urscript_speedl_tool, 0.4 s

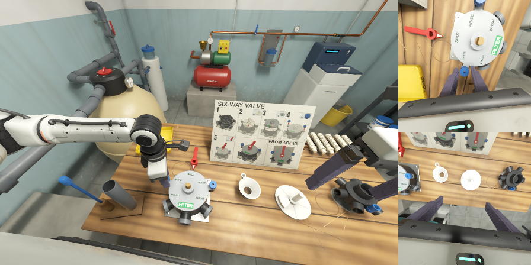R 335 308 120, 0 100 0, 99 0 -16, 128. L -125 483 223, 0 100 0, 22 0 -98, 37. Base. Head 9 46. Camera 588, 0 72 69, 100 0 0

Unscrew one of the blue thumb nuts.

speedl(in_tool([0.000, 0.000, 0.000, 0.00, 0.00, 0.00]), a=5) # right
rq_move(0) # right
speedl(in_tool([0.000, 0.000, 0.000, 0.00, 0.00, 2.01]), a=5) # left
rq_move(182) # left
set_base([0.000, 0.000, 0.000])
set_head([0.00, 0.00])
